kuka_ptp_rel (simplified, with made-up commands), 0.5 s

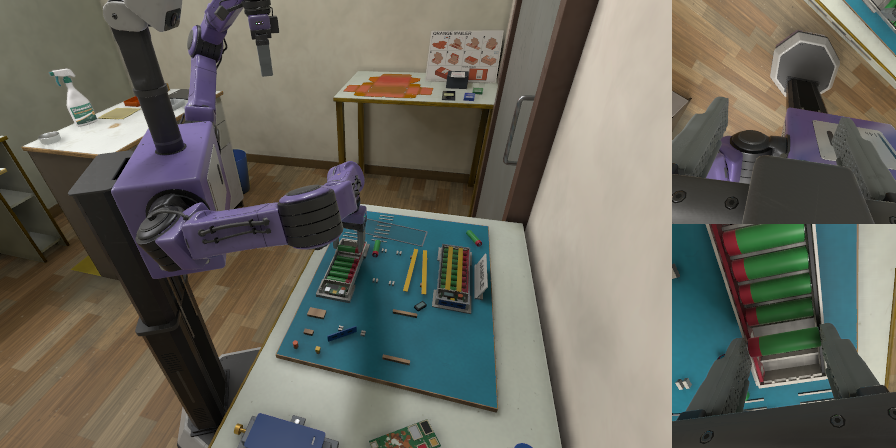R joints 110 28 64 107 79 83 167, 446 -63 67, 0 0 -100, -89 46 0, 61. L joints 170 45 66 97 44 -164 130, 293 207 494, 0 0 -100, 0 -100 0, 94. Torso joints 806. Base. Camera 292 -845 723, 12 80 -59, 98 -19 -5

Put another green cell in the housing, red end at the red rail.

R: PTP_REL {A1 -1.88, A2 -0.44, A3 -0.81, A4 -0.47, A5 -1.24, A6 -1.74, A7 1.61}
R: GRIP(52.5)
